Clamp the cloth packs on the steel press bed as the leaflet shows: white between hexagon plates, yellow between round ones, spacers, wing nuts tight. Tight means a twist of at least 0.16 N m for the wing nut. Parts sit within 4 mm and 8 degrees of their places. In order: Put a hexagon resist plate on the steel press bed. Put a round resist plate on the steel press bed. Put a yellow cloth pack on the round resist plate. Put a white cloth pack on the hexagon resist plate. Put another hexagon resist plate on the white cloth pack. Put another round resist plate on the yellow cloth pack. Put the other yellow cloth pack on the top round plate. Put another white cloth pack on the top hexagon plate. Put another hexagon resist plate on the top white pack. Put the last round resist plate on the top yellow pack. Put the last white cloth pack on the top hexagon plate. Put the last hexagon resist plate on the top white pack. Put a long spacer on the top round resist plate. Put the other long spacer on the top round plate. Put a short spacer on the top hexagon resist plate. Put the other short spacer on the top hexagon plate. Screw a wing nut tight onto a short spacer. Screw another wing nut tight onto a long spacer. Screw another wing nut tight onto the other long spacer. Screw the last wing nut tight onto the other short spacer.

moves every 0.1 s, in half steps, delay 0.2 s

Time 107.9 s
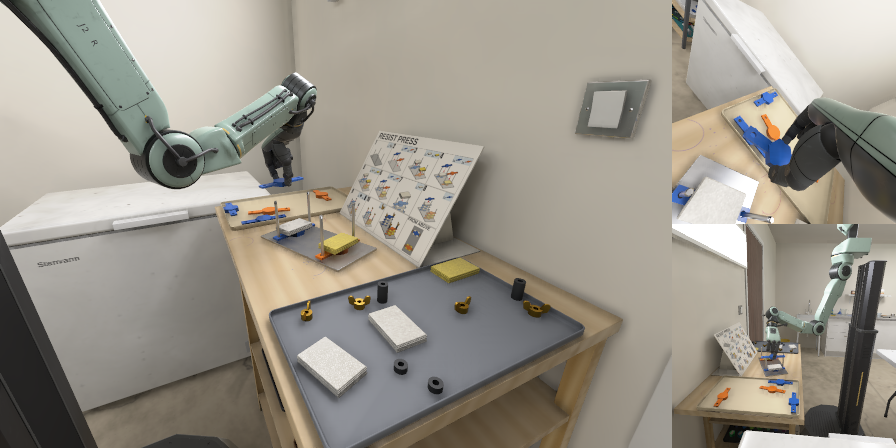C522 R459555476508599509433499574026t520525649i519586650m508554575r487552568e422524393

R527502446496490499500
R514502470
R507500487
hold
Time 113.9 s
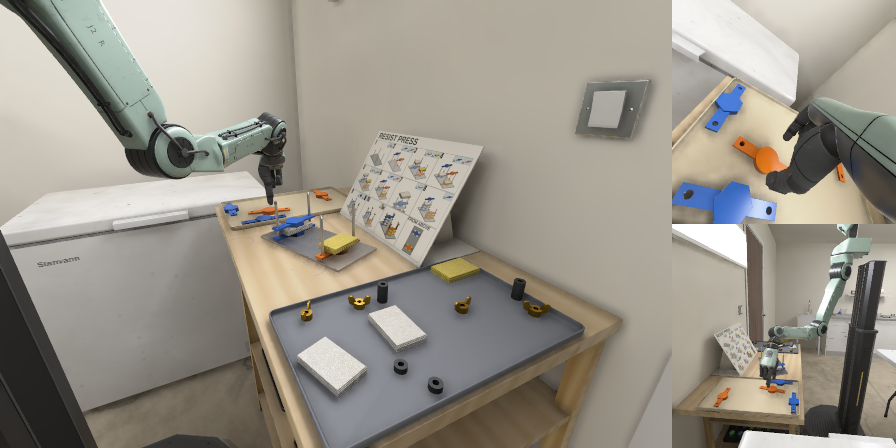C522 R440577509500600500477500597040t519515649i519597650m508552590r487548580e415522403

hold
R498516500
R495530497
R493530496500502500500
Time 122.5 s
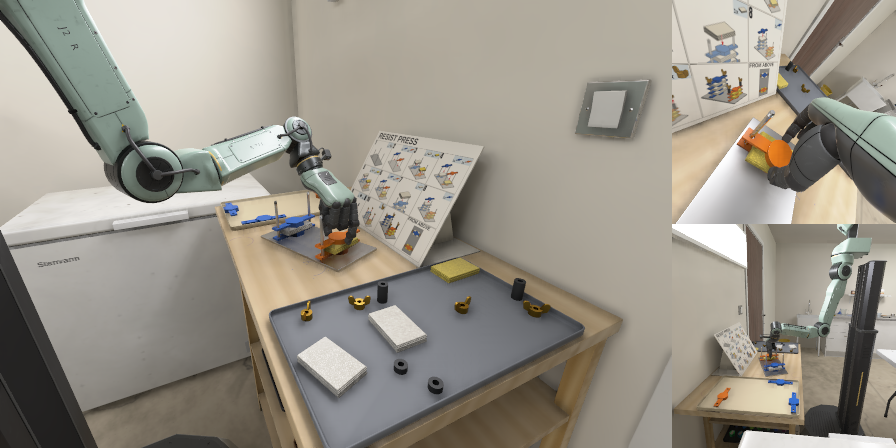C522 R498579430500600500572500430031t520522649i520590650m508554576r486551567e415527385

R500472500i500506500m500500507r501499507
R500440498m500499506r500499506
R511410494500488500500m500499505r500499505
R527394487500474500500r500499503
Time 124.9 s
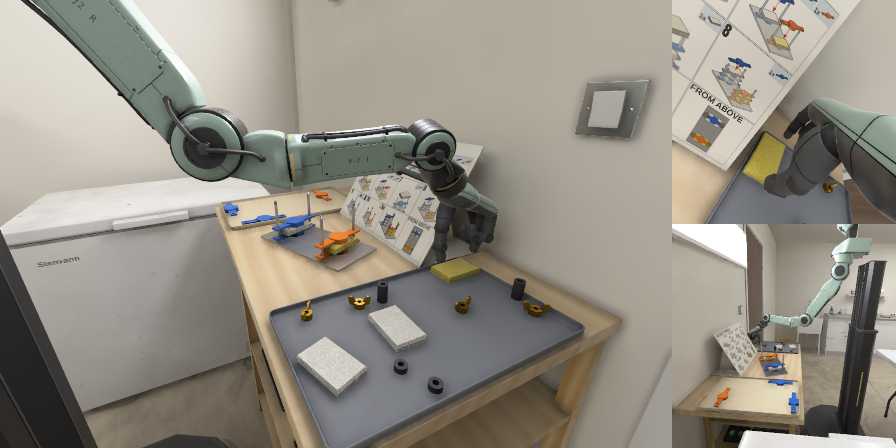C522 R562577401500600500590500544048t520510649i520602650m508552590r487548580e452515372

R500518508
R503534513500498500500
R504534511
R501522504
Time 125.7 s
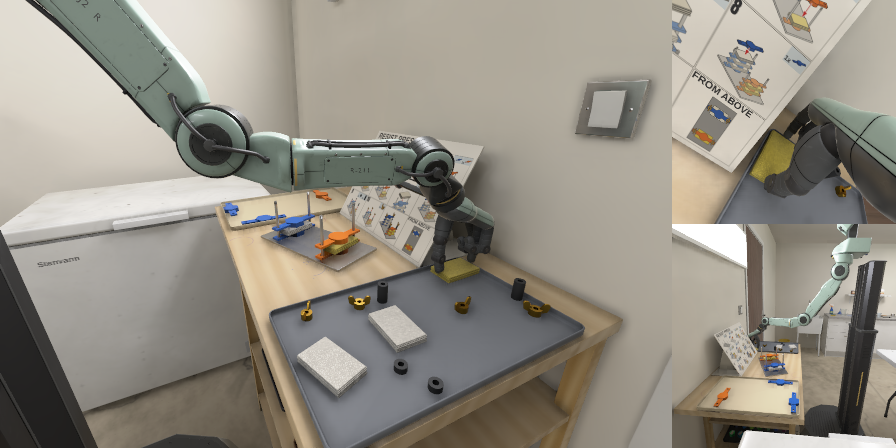C522 R562584403500600500590500544048t520510649i520602650m508552590r487548580e453514373

R489502494
R489500494
R489500496
R491500496
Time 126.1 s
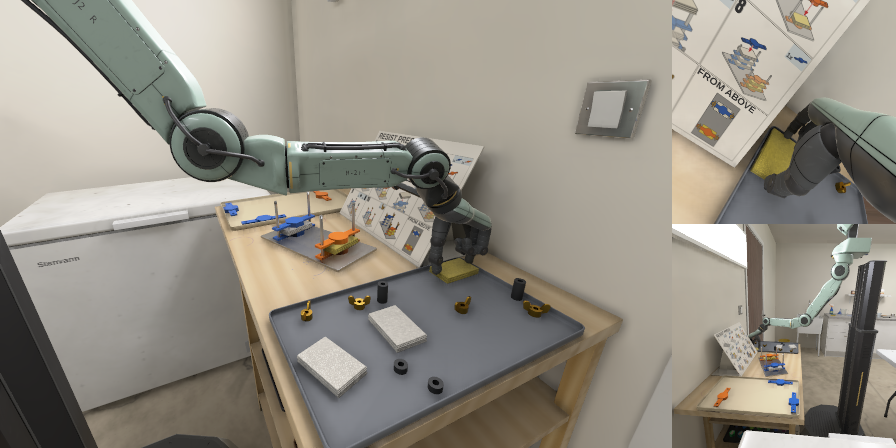C522 R560584402500600500590500544049t520510649i520603650m508552590r487548580e451515373

hold
hold
hold
R496500499t500504500i500496500
R495500497t500506500i500495500
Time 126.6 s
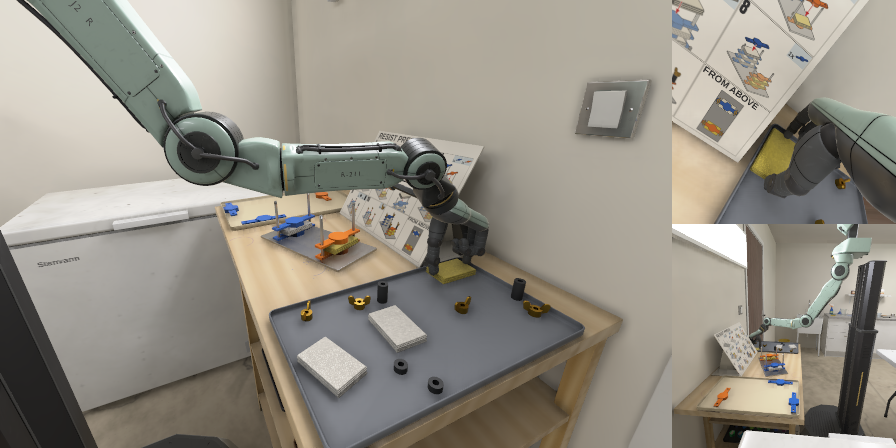C522 R559584401500600500590500544048t520510649i520602650m508552590r487548580e449517372

R493500496i500495500
R493500496t500505500i499500500
R489500492t500502500i500497500m500500499
R489500485t500505500i501494500m500500496r500500497
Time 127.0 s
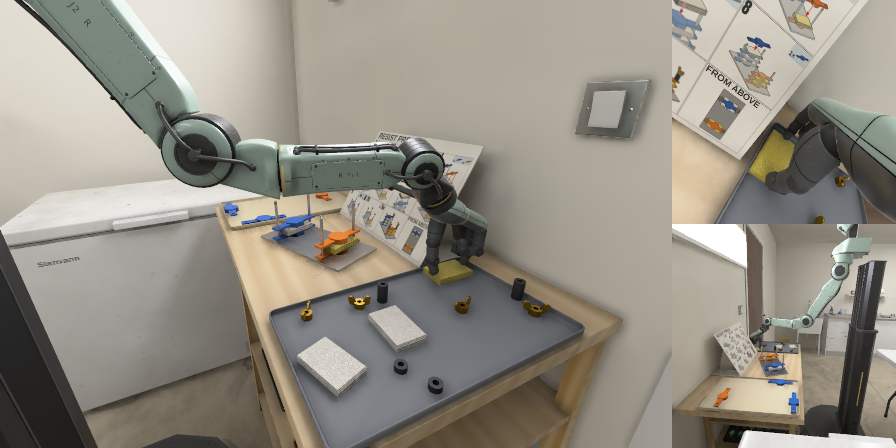C522 R558584401500600500590500544042t520514649i520599650m508552590r487548580e448517372

R486500481500496500500i501493500r500500496
R482502476500492500500m500500496
R481502474500486500500m500500496r500500497
R479502471500482500500m500500496r500500497
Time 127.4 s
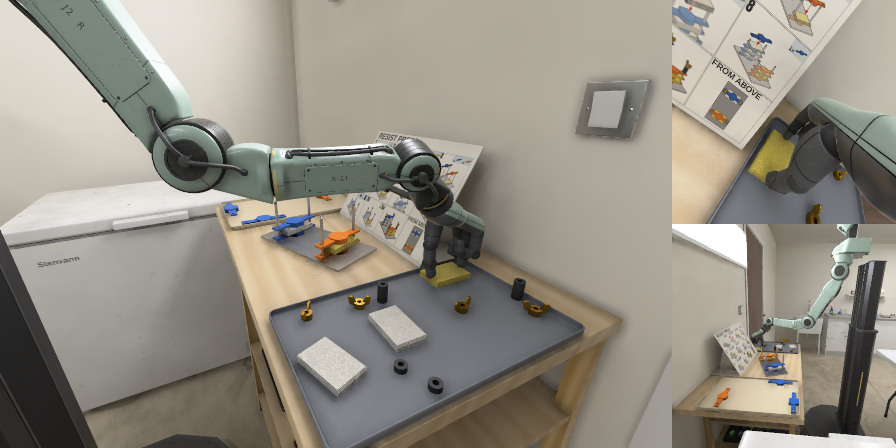C522 R555584398500600500589500545042t520515649i520599650m508553586r487548577e445519370

R479500473500482500500m500500496r500500497
R479502473500484502500m500500496r500501497
R482502476500486502500
R486502481502488500500m500501497r500501498
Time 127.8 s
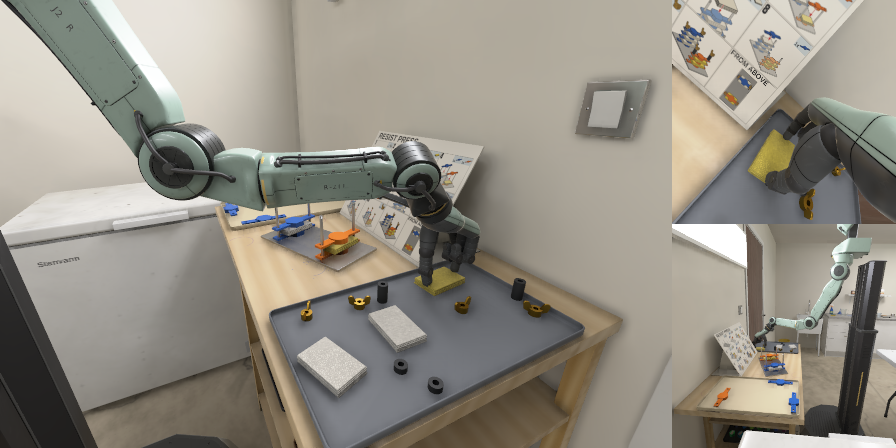C522 R550584391501600500582500557042t520515649i520599650m508553581r487548573e442521367

R491502486502490500500
R494502489500494502500r500501498
hold
R498502498
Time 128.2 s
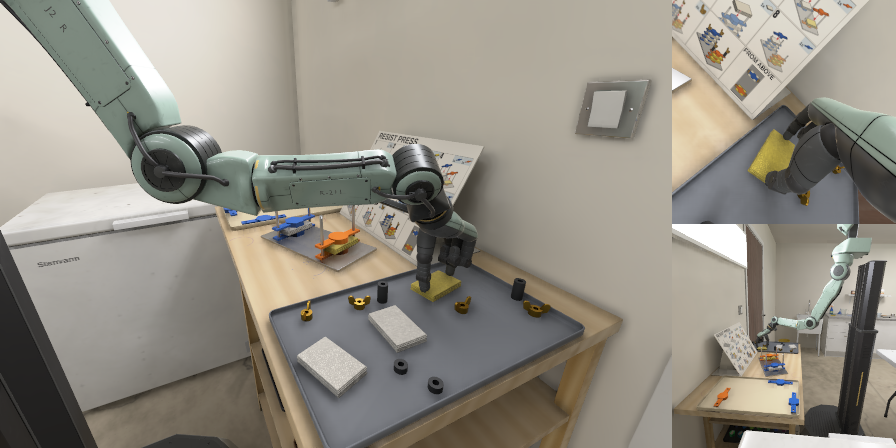C522 R548584387501600501577499563042t520515649i520599650m508553578r487550571e441521365

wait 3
R500500500t499503500i500496500m500499503r500500502
Rt499499500i500499500m500499508r500499506
Rt500496500i500502500m500499510r500500508
Rt500496500m500500509r500499507
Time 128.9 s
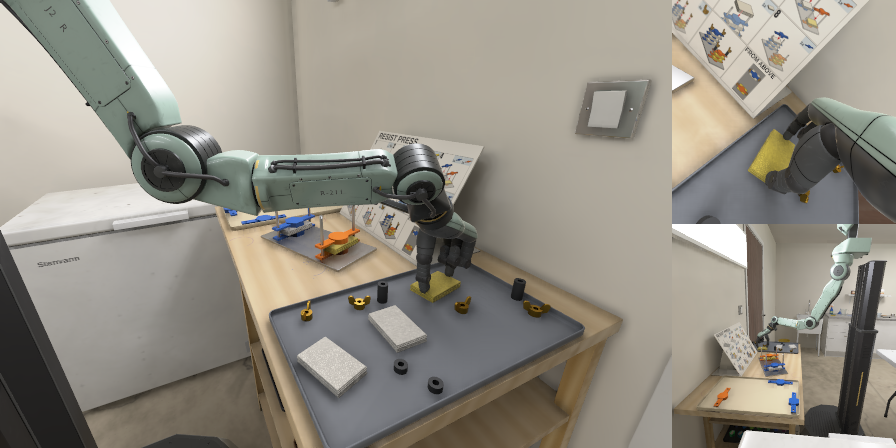C522 R547584387500600500577500564042t520515649i520599650m508553578r487550570e442521364

Rt500496500i500503500r500499505
R500500500t500497500
Rt500497500
R500498500
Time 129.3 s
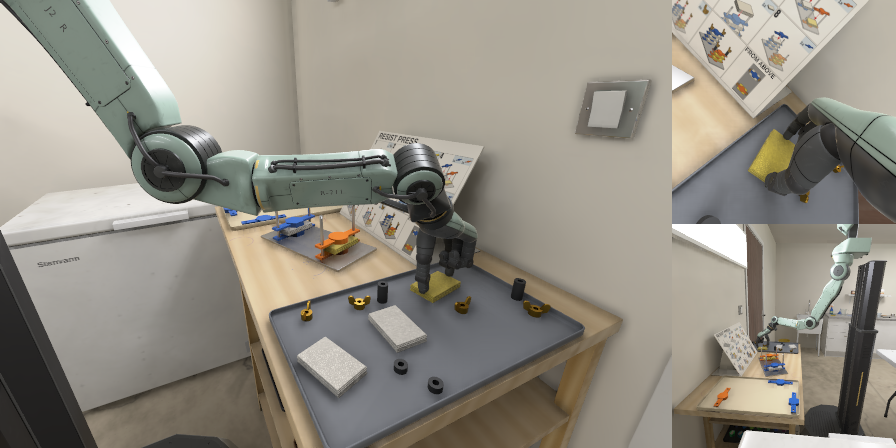C522 R547584387500600500577500564044t520512649i520600650m508552589r487549578e442521364

R500488500t499500500
R500478500500502500500t500501500
R498482500500522500500i500499500
R498492502500544500500
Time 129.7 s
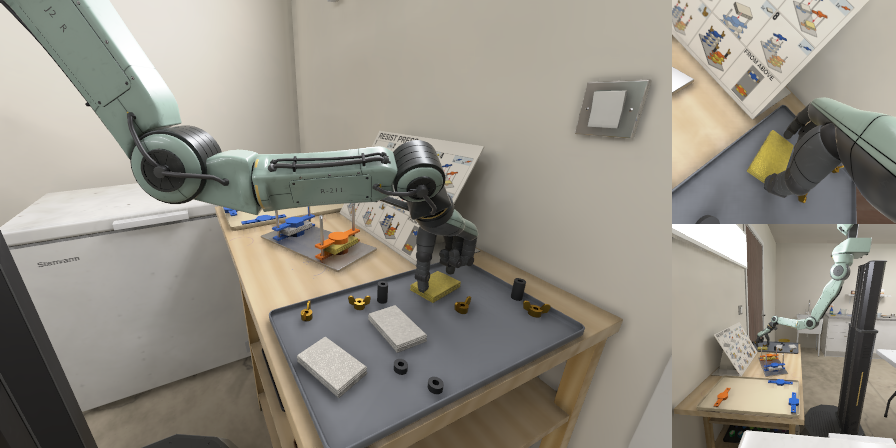C522 R547582387500600500577500564048t519510649i520602650m508553590r487549580e441521364

R498496502500554500500
R498494502500556500500
R498494502498556498500
R498494500498556500500
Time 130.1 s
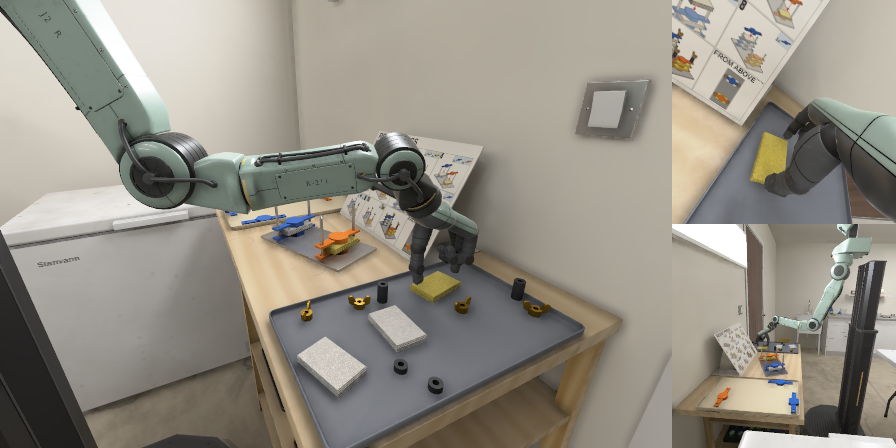C522 R547581387499600500591500541047t520511649i520601650m508553590r487549580e436524366

R500494500500556500500
R500494500498556500500
R498494502498556500500
R498494502498558500500
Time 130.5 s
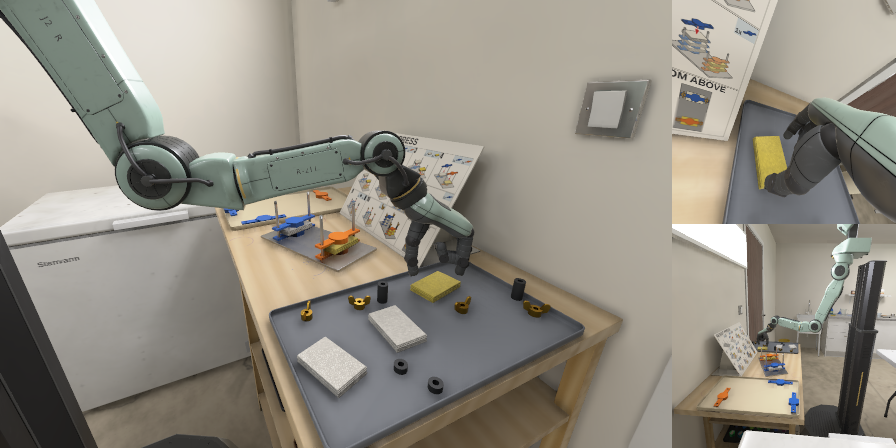C522 R546579386500600501600500493047t520511649i520601650m508553590r487549580e431525370

R498496500498558500500
R500494500500562502500
R500494502500568502500
R498494502498560502500
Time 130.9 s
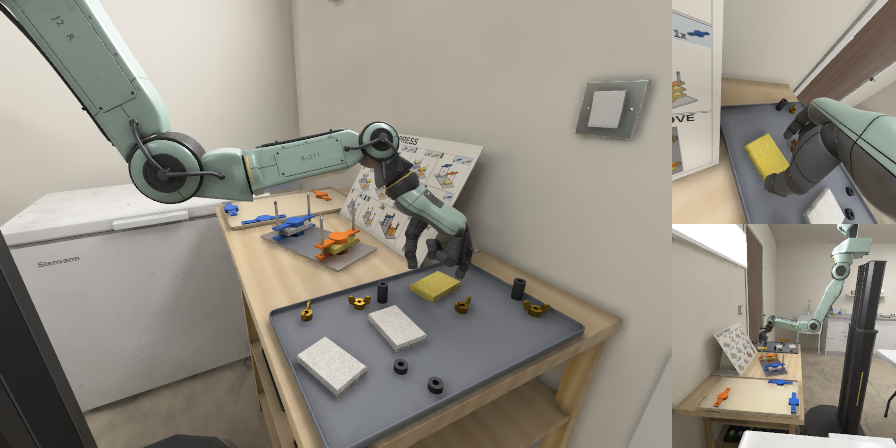C522 R546578386501600501587500451047t520511649i520601650m508553590r487549580e433524374

R498496502498544502500
R498498500500524502500
R500498500500508502500
hold
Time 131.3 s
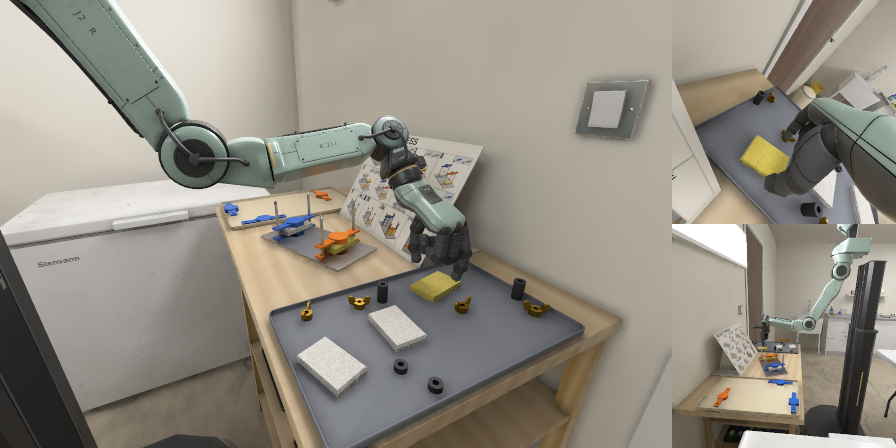C522 R546577387501600500561500421047t520511649i520601650m508553590r487549580e441520380

hold
hold
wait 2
R502516500
R506530501
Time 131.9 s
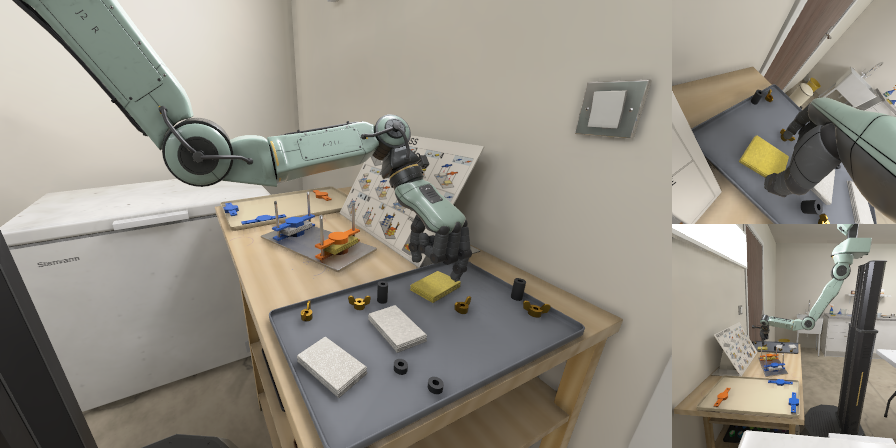C522 R546577387500600500560500420047t520511649i520601650m508553590r487549580e442519381

R505530503
R505524503
R502522500
R500522500
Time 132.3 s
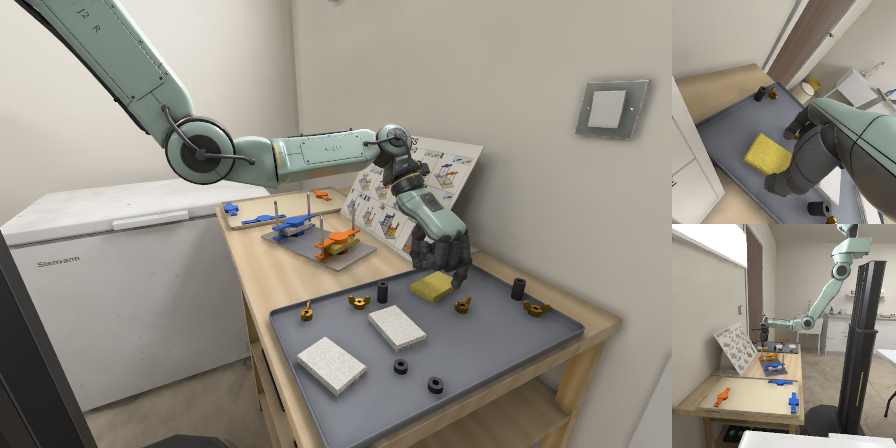C522 R546581387500600500560500420047t520511649i520601650m508553590r487549580e444518381

R498518500
R500514500
hold
hold
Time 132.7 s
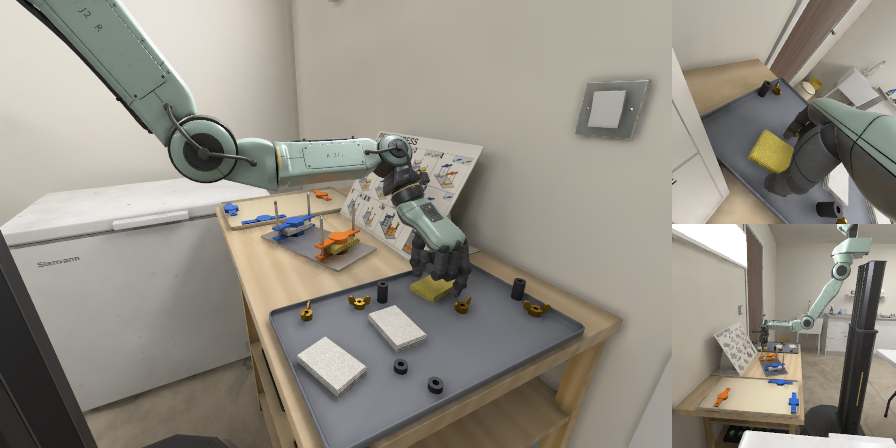C522 R547586387500600500560500420047t520511649i520601650m508553590r487549580e444518381

hold
Rt500501500i500499500
Rt500505500i500495500
Rt500508500i500492500
Rt500511500i500490500
Rt500502500i500498500
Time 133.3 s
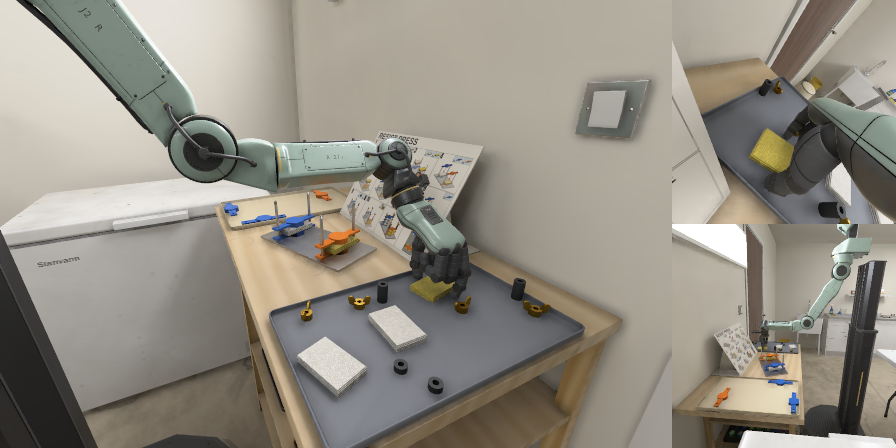C522 R547587387500600500560500420046t520511649i520600650m508553590r487549580e445518381

Rt500509499i501490499m500500498r500500498
Rt501519497i502481497m500499496r500500496
Rt502527495i503474495
Rm500500496r500500496
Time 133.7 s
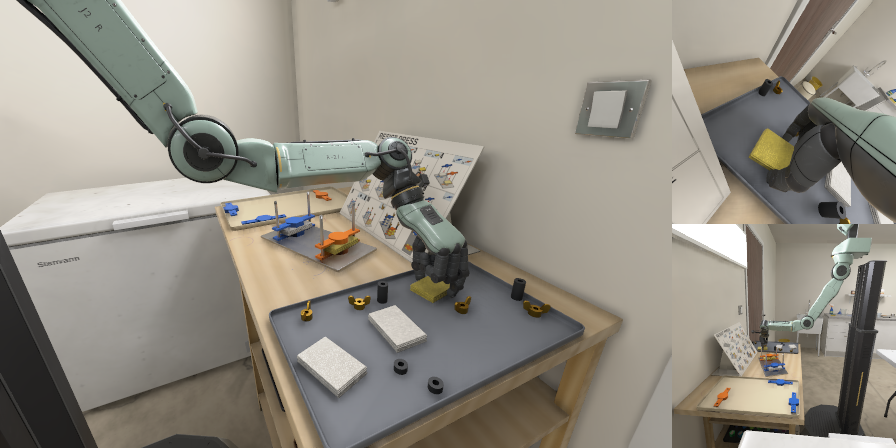C522 R547587387500600500560500420035t519518649i520593650m508553589r487549579e445518381

Rt503528494i504472493m500500496r500500497
Ri504473494m500500496r500500497
Rt502526494i504474494m500500496r500501497
Rt501525495m500500496r500501497
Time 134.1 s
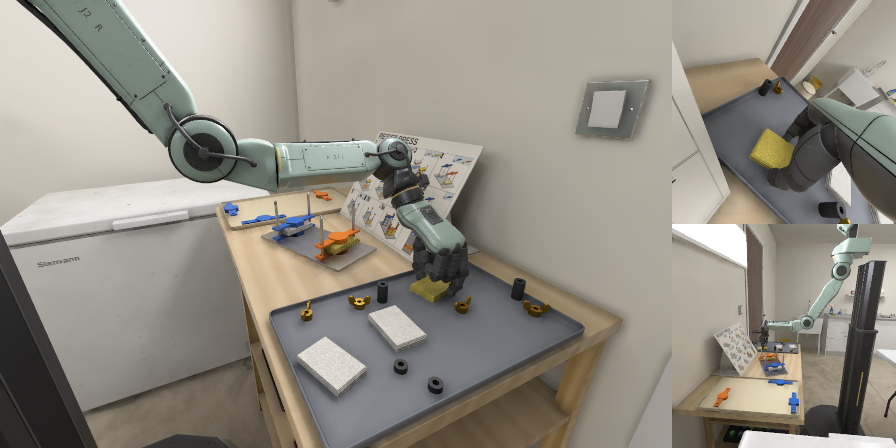C522 R547587387500600500560500420032t519520649i519591650m508552585r487549575e445518381

R500494500i503475495m500500496r500501497
R498468502m500500497r500501497
R493440507500498500500t502524495i502476495m500501498
R470422527500496500500m500501498r500501498
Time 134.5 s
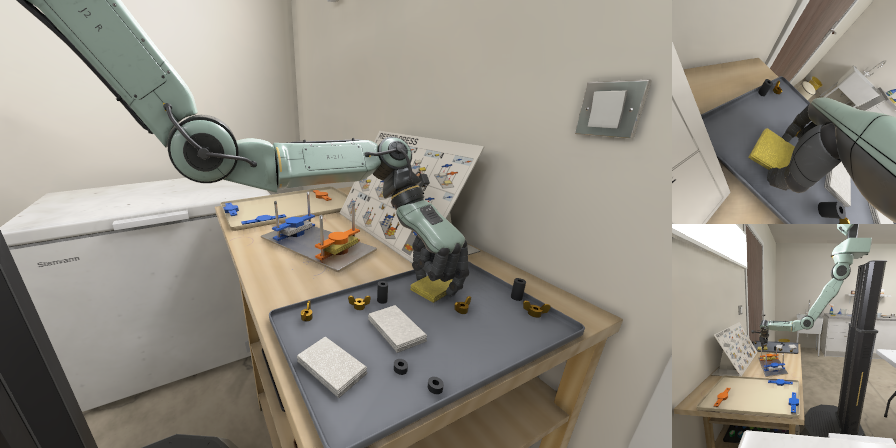C522 R547587387500600500560500420032t519520649i520591650m508552579r487550570e444518381

R447418548500494500500
R428430565500490500500t502523496i503477496m500501499r500501499
R417444575500490502500t502522496i503478496
R415452579500492502500
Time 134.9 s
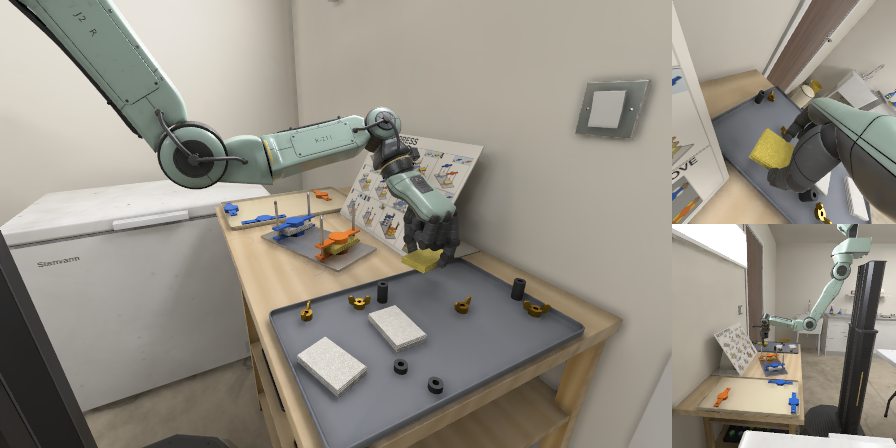C522 R541571393501600500562500421032t519520649i519591650m508553576r487551568e438521382

R414456580500492502500t502521496i503479496
R412462582499490504500
R410468582499490504500
R415482577500492502500
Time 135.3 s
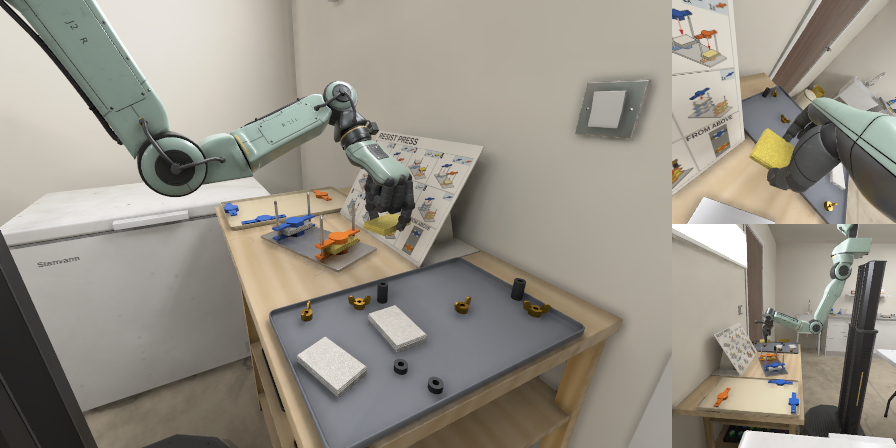C522 R522559409501600500567499426033t520520649i519591650m508554576r487552567e427525384

R425492568500494502500
R445500552502494502500
R465502534
R480502516
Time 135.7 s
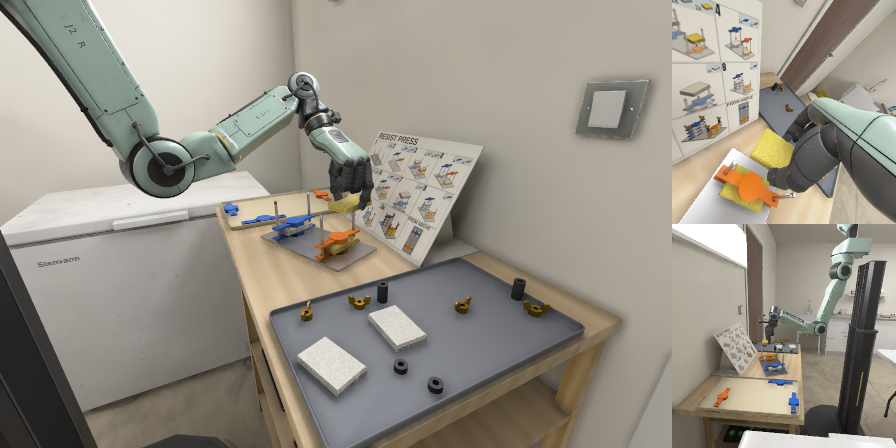C522 R503555425501600499572499430033t520520649i519591650m508554576r487552567e420526387

R493500507
hold
hold
R500500500500498502500
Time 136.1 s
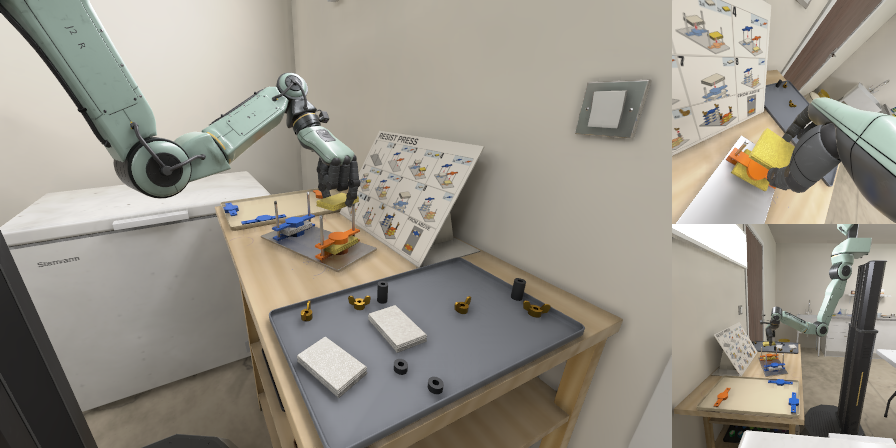C522 R498555430501600500573499431033t520520649i519591650m508554576r487552567e418526388

hold
R500500500500500500500
hold
hold
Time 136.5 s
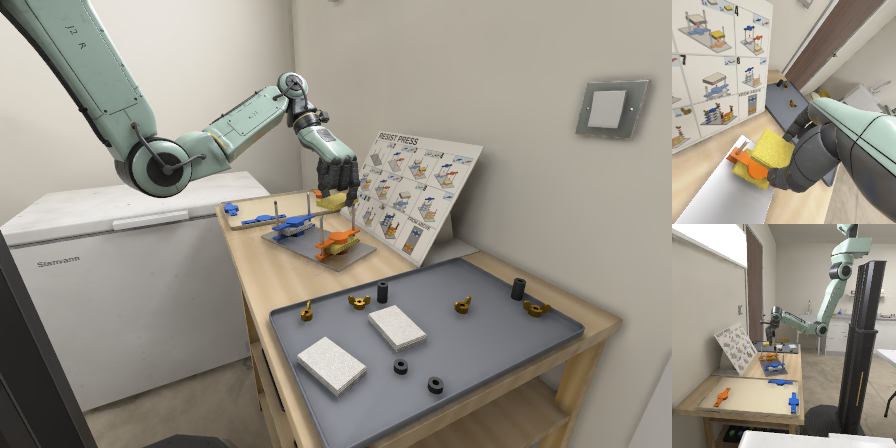C522 R498555430500600500573500432033t520520649i519591650m508554576r487552567e418526388

R500510500
R500524500
R500546500
R500564500
R500572498
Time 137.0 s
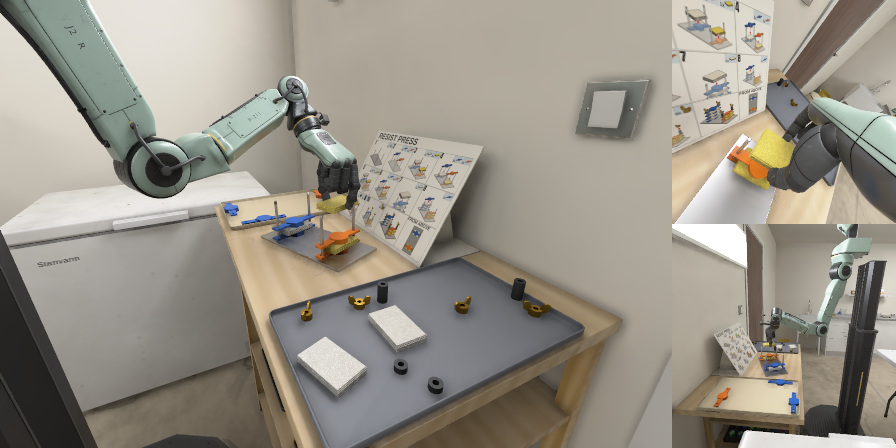C522 R498557430500600500573500432033t520520649i519591650m508554576r487552567e418526387

R500566498
R498546500
R498526500
R500510500
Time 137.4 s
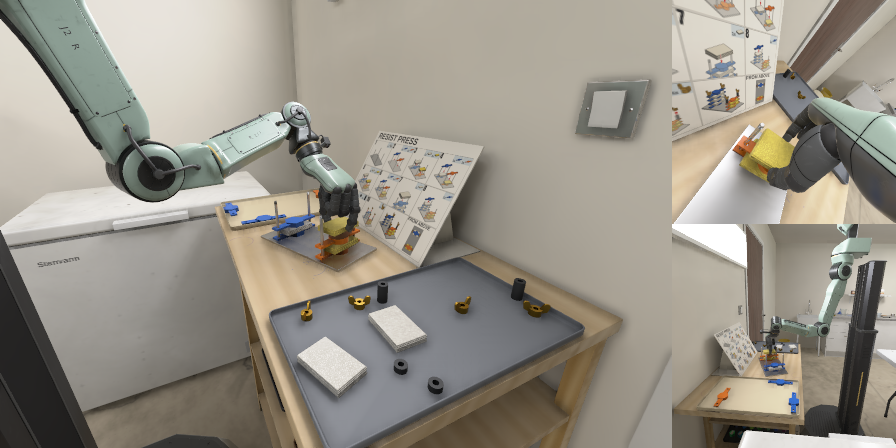C522 R498572430500600500573500432033t520520649i519591650m508554576r487552567e416527385

hold
R500502500t501521496i503478495
hold
Rt500516497i502483497
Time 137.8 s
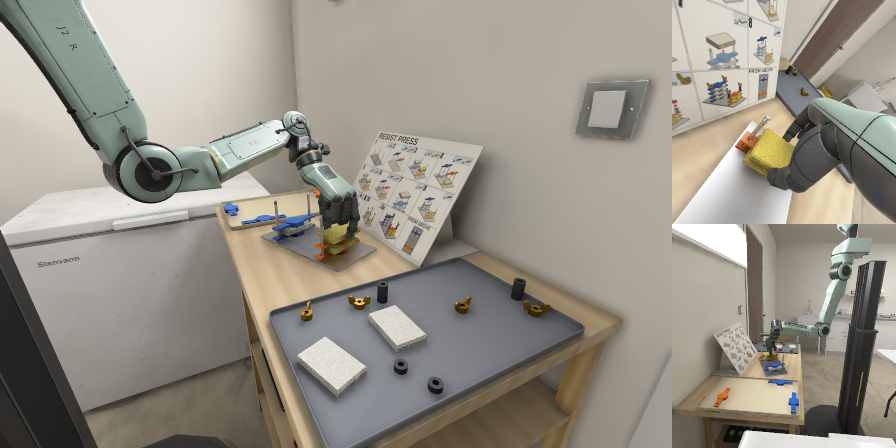C522 R498576430500600500573500432033t520520649i519591650m508554576r487552567e415527385

R500500500t500506500i500495500
Rt501500500i500501500
R500498500i500501500
Rt501500500i500501500
Rt500499500
Rt499497500i500503500
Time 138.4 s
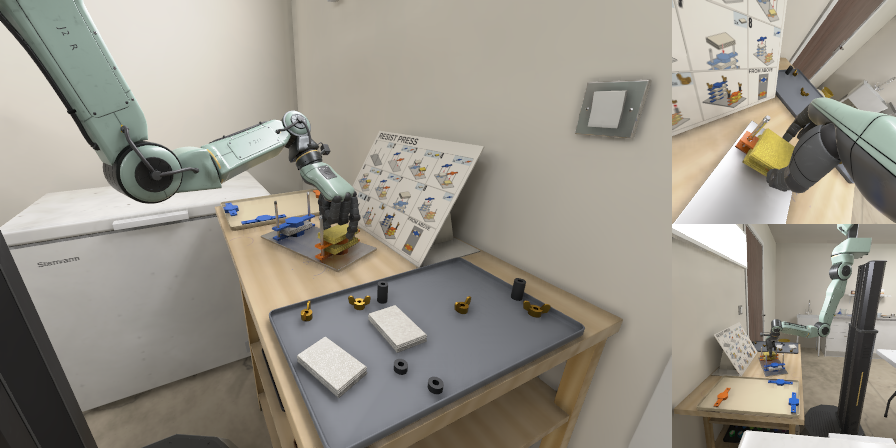C522 R498575430500600500573500432036t520519649i519593650m508554576r487552567e415528385

Rt499493500i500507500m500499504r500499503
Rt499493500i500508500m500499507r500499506
R500498500t500495500i500505500m500500507r500499506
R500472500m500500507r500499507
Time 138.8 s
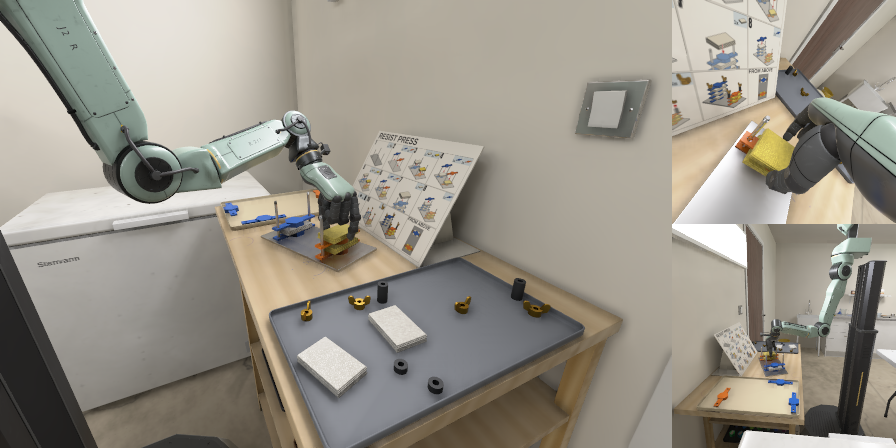C522 R498575430500600500573500432042t519514649i519598650m508553578r487551569e415528385

R500436498m500500507r500499506
R509414475498484502500r500498505
R517408444497466504500
R525436415498458502500
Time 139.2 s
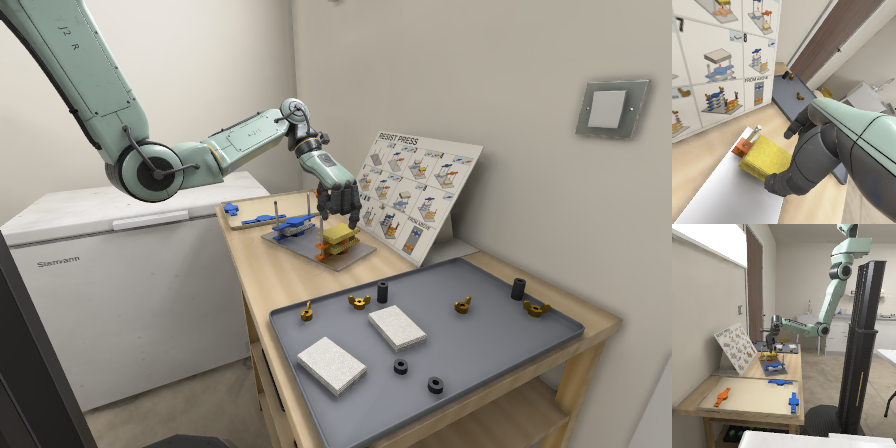C522 R498566429500600500574500433047t520511649i519601650m508553588r487549578e416527385

R531478396496456501500
R535506391496456501500
R531518398496460501500
R530524404496462499500m500500501
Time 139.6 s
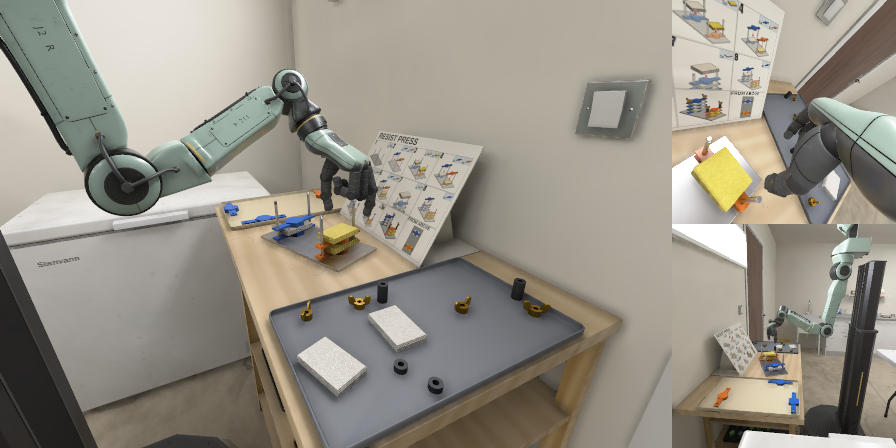C522 R504555410498600498592501460047t520510649i519601650m508553589r487548579e411529376

R529528406496462499500
R527530408496462497500
R527530408496464497500
R527530408496464497500
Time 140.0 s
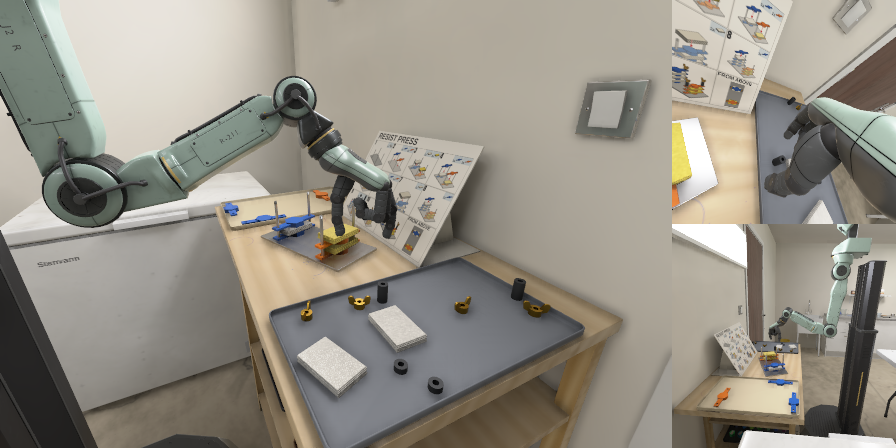C522 R511561389498600495599501489047t520511649i519601650m508553590r487548579e405531368

R527530408495464497500
R527532409494464499500
R526536411496462499500
R523538425496466497500
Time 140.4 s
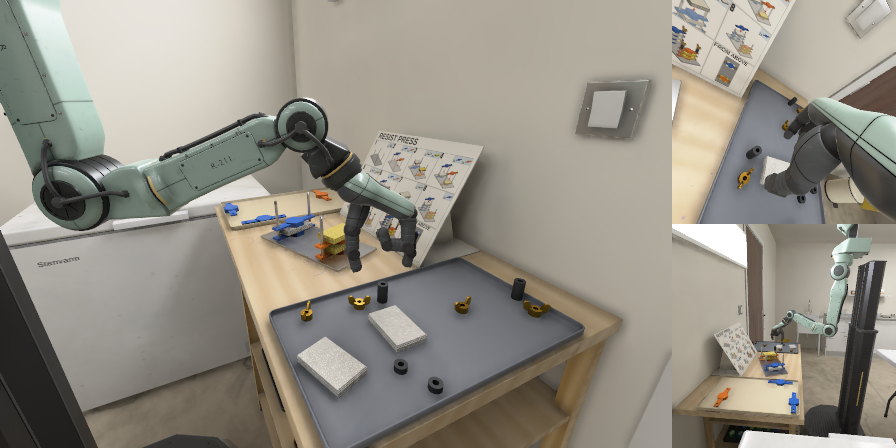C522 R518567369501600492598500518047t520510649i519601650m508553590r487548579e404531365

R513538456496476497500
R506530483498486500500
R498516498498494500500
R498506500
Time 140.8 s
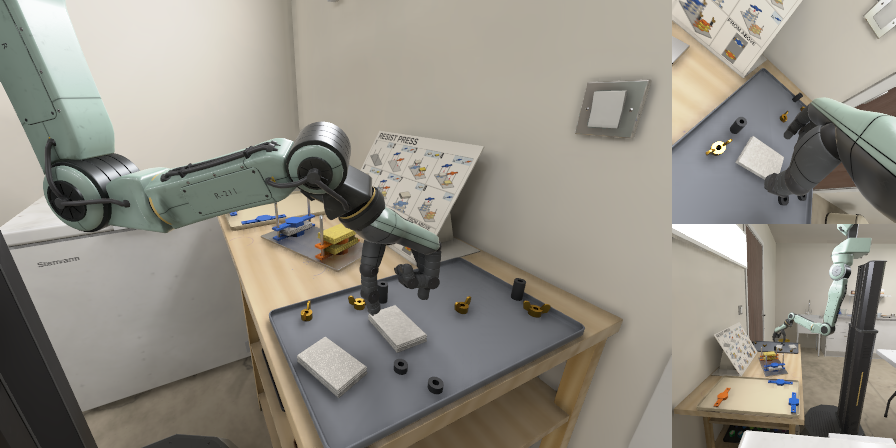C522 R522575356504600491592500539047t520511649i519601650m508553590r487548579e410530363

R500502500
R500500500500500500500
hold
hold
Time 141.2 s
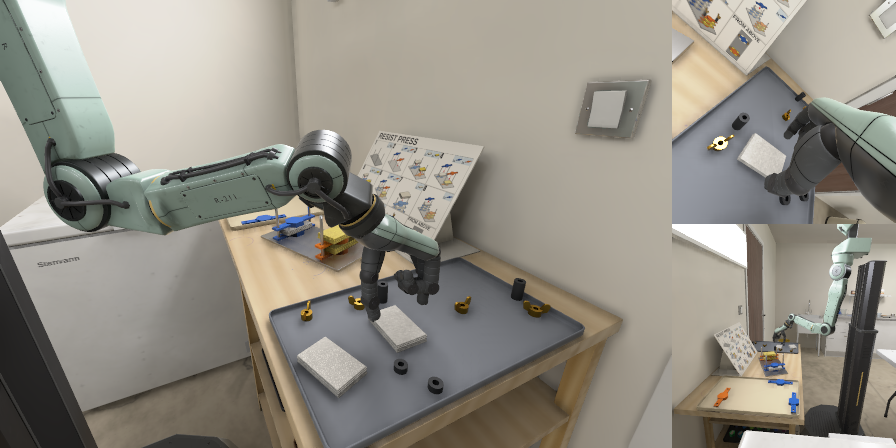C522 R522577356504599490591500541047t520511649i519601650m508553590r487548579e411530362

hold
R499516504
R499530506
R499530506500498500500
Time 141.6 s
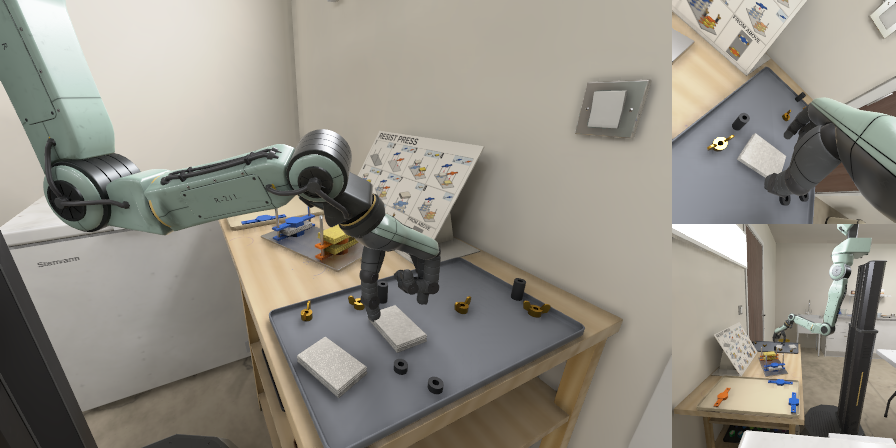C522 R522577356504599490591500541047t520511649i519601650m508553590r487548579e410530362

R499524506
R497522504
R498522500
R500518500
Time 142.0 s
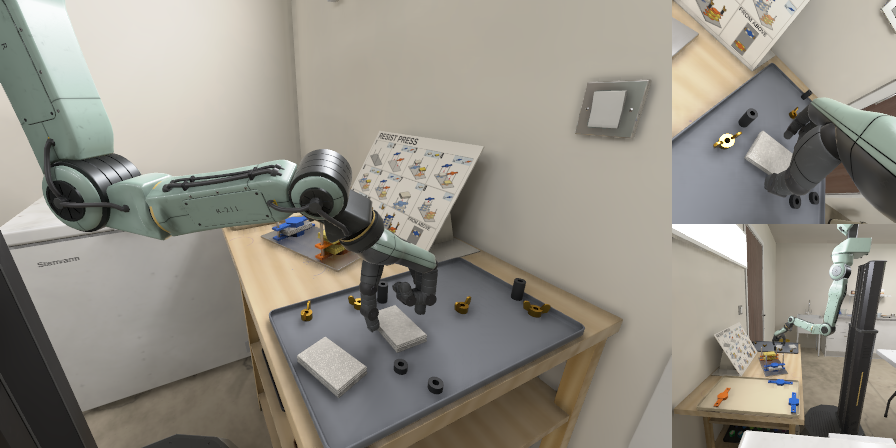C522 R522583357504599490591500541047t520511649i519601650m508553590r487548579e410530363

R500514500
hold
R500502500
hold
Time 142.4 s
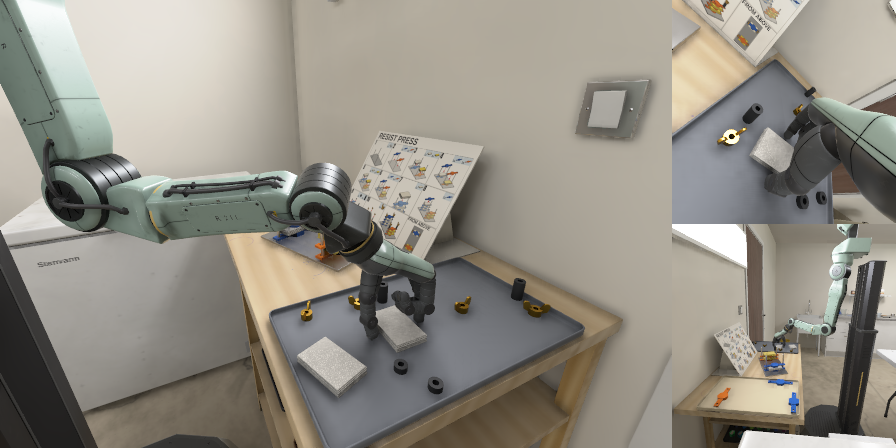C522 R522587357504599491591500541047t520511649i519601650m508553590r487548579e409530363

Rt500501500
Rt500502500i500498500
Rt500505500i500495500
Rt500509500i500491500
Rt500511500i500489500
Rt500505500i501495500m500500499
Rt501515498i502486498m500500497r500501498
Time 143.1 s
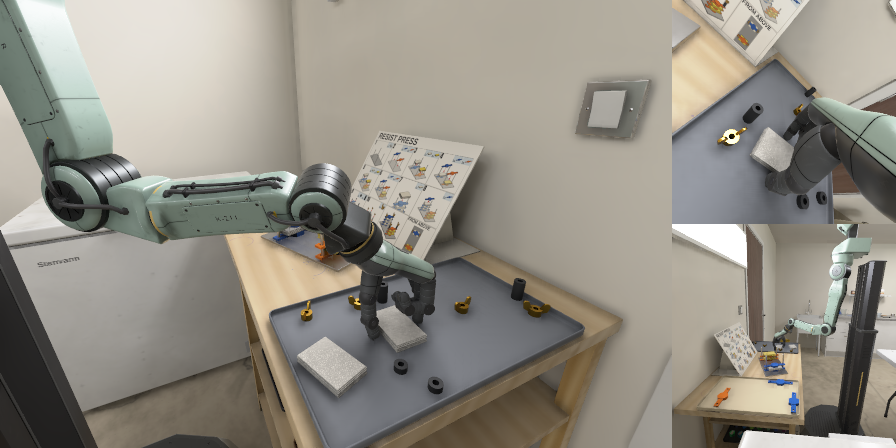C522 R522587357504599490591500541043t520513649i519599650m508553590r487548579e409530363

Rt502524495i504477495m500499496r500500496
Rt502526495i503474495m500500496
Rt502527494i503473494m500500496r500500497
Rm500500496r500500497
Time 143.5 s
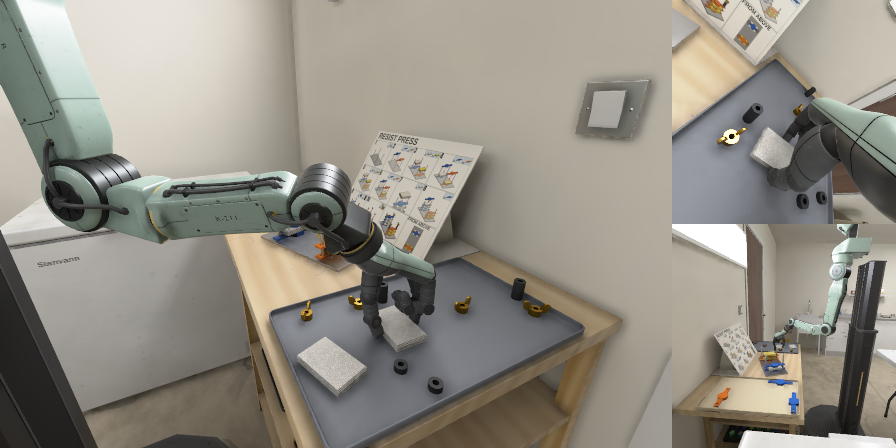C522 R522587357504599490591500541033t520520649i520592650m508553587r487549577e409530363

Rm500500496r500500497
Rm500500496r500501497
Rt502526495i504474495m500500496r500501497
R500494500t502525495i504475495m500500496r500501497
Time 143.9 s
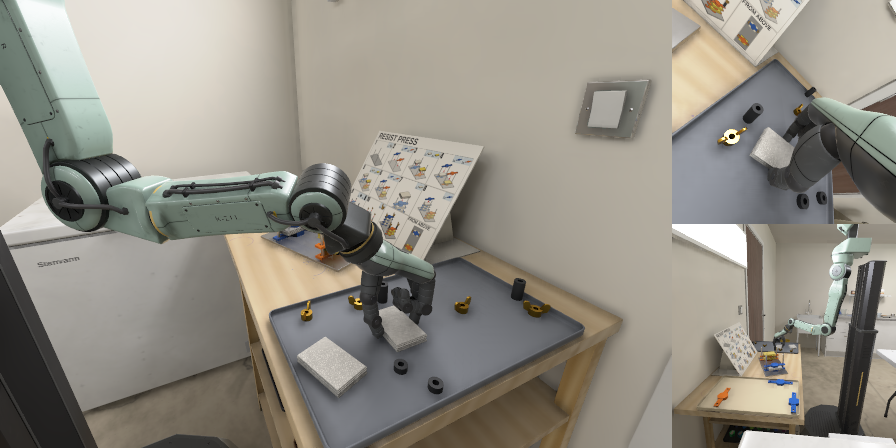C522 R522587357504599490591500541032t519521648i519591650m508553582r487548573e409530363

R500464502500498500500
R494432511500492500500t502523495i503476495m500501498r500501498
R477418540500472500500t502523496r500501498
R461418574500450500500m500501499r500501498
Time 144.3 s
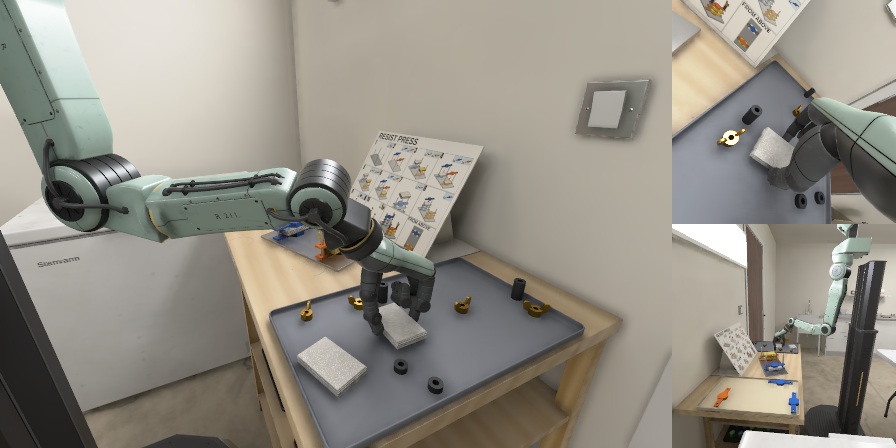C522 R521584357505599490591500542032t519521648i520592650m508553577r487550570e409530363

R450430596500438502500r500501499
R445444607500436502500
R443450611502438502500
R440452612504438503500
